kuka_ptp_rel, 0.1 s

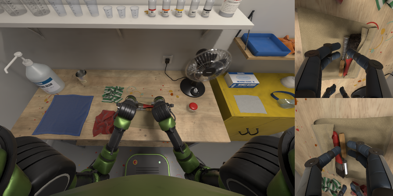R joints -32 -10 129 -28 -73 -149, 448 -70 986, 24 0 -97, -97 4 -24, 13, tips 0 -15 144, 12 15 145, -12 15 146. L joints -26 -12 131 -23 -70 -155, 453 97 986, 23 0 -97, 97 1 23, 13, tips 0 15 144, 12 -15 146, -12 -15 145. Torso joints 686. Base. Head 0 58. Camera 101 0 1677, 53 0 -85, 0 -100 0

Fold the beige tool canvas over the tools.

R: PTP_REL {A1 0.46, A2 0.47, A3 -0.84, A4 -0.36, A5 1.47, A6 0.08}
R: GRIP(20.2)
L: PTP_REL {A1 0.12, A2 0.69, A3 -1.09, A4 -0.59, A5 1.21, A6 0.37}
L: GRIP(20.1)
